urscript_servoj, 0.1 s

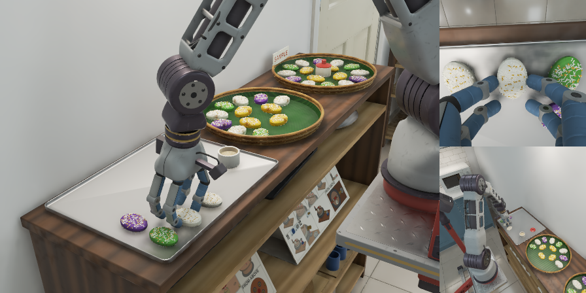R joints -46 26 120 -12 29 -32, 634 335 22, 14 0 -99, 2 100 0, 34, tips 18 -25 147, 18 25 147, -18 25 146, -18 -24 146. Torso joints 418. Camera 139 914 544, 50 -73 -46, -83 -56 -3
servoj([-0.8064, 0.4554, 2.0966, -0.2091, 0.5040, -0.5622])
rq_move(186)
set_thumb([0.018, -0.025, 0.147])
set_index([0.018, 0.025, 0.147])
set_middle([-0.018, 0.025, 0.146])
set_ring([-0.018, -0.024, 0.146])
set_torso([0.418])

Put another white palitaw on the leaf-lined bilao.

servoj([-0.8067, 0.4493, 2.0955, -0.2071, 0.5111, -0.5645])
rq_move(192)
set_thumb([0.018, -0.023, 0.147])
set_middle([-0.018, 0.024, 0.146])
